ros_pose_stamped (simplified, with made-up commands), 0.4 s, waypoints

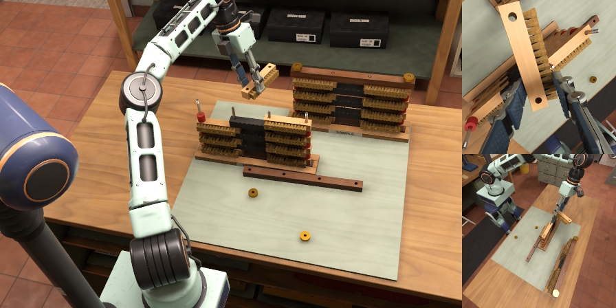R 639 -32 1140, -10 -28 -95, -36 -88 30, 42. Base. Camera -403 -382 2131, 60 26 -76, 27 -96 -11
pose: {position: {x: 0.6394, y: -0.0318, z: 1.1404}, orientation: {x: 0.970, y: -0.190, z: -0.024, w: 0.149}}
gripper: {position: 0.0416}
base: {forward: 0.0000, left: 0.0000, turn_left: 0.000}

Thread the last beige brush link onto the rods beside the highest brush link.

pose: {position: {x: 0.6114, y: 0.0460, z: 1.1547}, orientation: {x: 0.863, y: -0.483, z: -0.069, w: 0.131}}
gripper: {position: 0.0328}
base: {forward: -0.0001, left: 0.0001, turn_left: 0.000}
